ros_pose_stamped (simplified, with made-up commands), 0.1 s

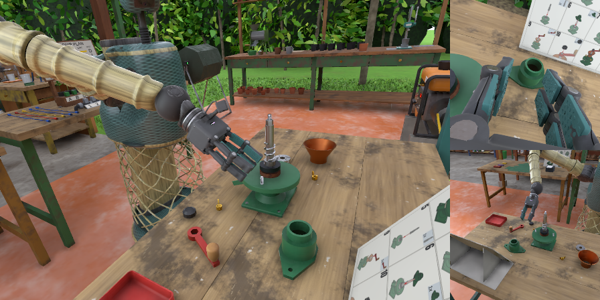R 882 -325 178, 81 17 -56, 21 -98 0, 42. Base. Camera 1207 -730 453, -63 66 -41, 74 66 -8
pose: {position: {x: 0.8817, y: -0.3252, z: 0.1782}, orientation: {x: -0.879, y: -0.092, z: -0.465, w: 0.050}}
gripper: {position: 0.0420}
base: {forward: 0.0000, left: 0.0000, turn_left: 0.000}

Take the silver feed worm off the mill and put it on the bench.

pose: {position: {x: 0.8489, y: -0.3013, z: 0.2194}, orientation: {x: -0.881, y: -0.093, z: -0.461, w: 0.050}}
